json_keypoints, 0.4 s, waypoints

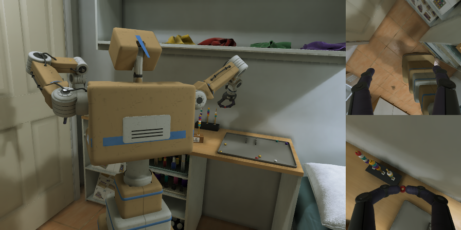R 377 -728 178, 54 -17 -83, -29 -96 1, 9, tips 0 -14 129, 0 12 130. L 409 216 136, 0 0 -100, 0 -100 0, 126, tips 0 75 146, 0 -74 147. Base. Camera -936 276 521, 88 -41 -25, -41 -91 5
{"right": {"points": [312.7, -708.0, 277.5, 381.2, -713.9, 178.1, 372.8, -741.8, 178.3], "thumb": [0.0, -14.1, 129.2], "index": [0.0, 11.7, 130.0]}, "left": {"points": [409.1, 216.2, 256.5, 409.0, 143.3, 136.4, 409.0, 289.4, 136.6], "thumb": [0.0, 74.6, 146.0], "index": [0.0, -74.0, 146.6]}, "base": [0.0, 0.0, 0.000]}

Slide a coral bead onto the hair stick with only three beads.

{"right": {"points": [345.1, -694.9, 281.1, 413.9, -695.8, 182.2, 410.7, -715.6, 182.2], "thumb": [0.0, -10.5, 127.0], "index": [0.0, 4.8, 126.7]}, "left": {"points": [408.9, 216.2, 256.6, 408.8, 143.2, 136.6, 408.8, 289.3, 136.6]}, "base": [0.2, 0.1, 0.000]}
